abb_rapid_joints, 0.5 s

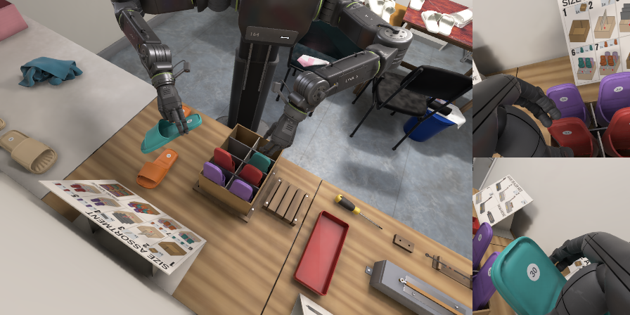R joints 58 79 -60 115 67 -32 29, 548 -288 1096, 33 25 -91, 88 25 40, 66, tips 13 2 104, 20 80 105, 6 81 105, -8 35 48, -18 34 43. L joints 100 21 -101 85 82 -51 68, 589 -37 1091, -17 -33 -93, -98 17 11, 30, tips 12 -18 105, 20 -60 105, 6 -61 105, -9 -34 55, -18 -33 50. Torso joints 785. Base. Camera 1003 -183 1690, -51 9 -86, -1 99 11
T_ROB_R: MoveAbsJ [58.1,79.3,-59.9,115.2,66.8,-31.7,29.2], vmax, fine, tool0;
T_ROB_R: g_MoveTo 66.0;
T_ROB_R: Set_thumb [13.3,1.6,104.5];
T_ROB_R: Set_index [20.1,79.7,105.4];
T_ROB_R: Set_middle [5.6,80.7,105.3];
T_ROB_R: Set_ring [-8.1,34.8,47.6];
T_ROB_R: Set_little [-18.1,34.2,43.3];
T_ROB_L: MoveAbsJ [100.2,21.4,-101.4,85.4,82.5,-50.8,68.0], vmax, fine, tool0;
T_ROB_L: g_MoveTo 30.4;
T_ROB_L: Set_thumb [12.4,-17.5,104.9];
T_ROB_L: Set_index [20.1,-60.5,105.3];
T_ROB_L: Set_middle [5.5,-60.6,105.2];
T_ROB_L: Set_ring [-8.6,-33.7,55.2];
T_ROB_L: Set_little [-18.4,-33.4,49.5];
Set_torso [785.5];
Set_base [0.0,0.0,0.0];

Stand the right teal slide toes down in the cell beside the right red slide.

T_ROB_R: MoveAbsJ [64.5,61.7,-53.6,121.8,36.5,-57.5,73.8], vmax, fine, tool0;
T_ROB_R: g_MoveTo 51.1;
T_ROB_R: Set_thumb [13.0,18.0,104.1];
T_ROB_R: Set_index [19.7,71.2,106.2];
T_ROB_R: Set_middle [5.4,72.1,105.2];
T_ROB_R: Set_ring [-8.2,34.9,47.3];
T_ROB_R: Set_little [-17.8,34.2,43.3];
T_ROB_L: MoveAbsJ [102.8,19.5,-97.7,83.5,86.7,-56.6,90.7], vmax, fine, tool0;
T_ROB_L: g_MoveTo 30.1;
T_ROB_L: Set_thumb [12.6,-17.4,105.0];
T_ROB_L: Set_middle [5.5,-60.7,105.1];
T_ROB_L: Set_ring [-8.6,-33.8,55.3];
T_ROB_L: Set_little [-17.7,-33.2,48.9];
Set_base [0.2,-0.1,0.0];
